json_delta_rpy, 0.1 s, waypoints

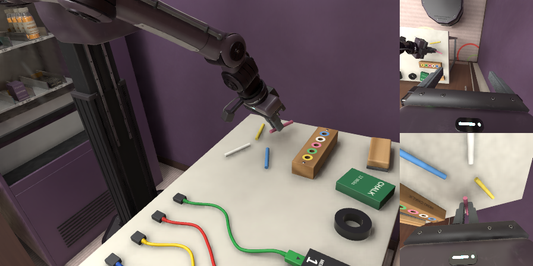R 515 116 38, 20 46 -87, -92 39 -1, 8. L 492 348 391, 0 0 -100, 0 100 0, 110. Camera 839 -546 466, -59 64 -50, 78 60 -15

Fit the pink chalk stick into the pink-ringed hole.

{"right": {"position": {"x": 9.0, "y": -5.6, "z": 22.0}, "rotation": {"roll": -4.6, "pitch": -6.6, "yaw": 8.2}, "grip": 0.00}, "left": {"position": {"x": 0.3, "y": -0.7, "z": 0.0}, "rotation": {"roll": 0.1, "pitch": -0.1, "yaw": 0.0}}}
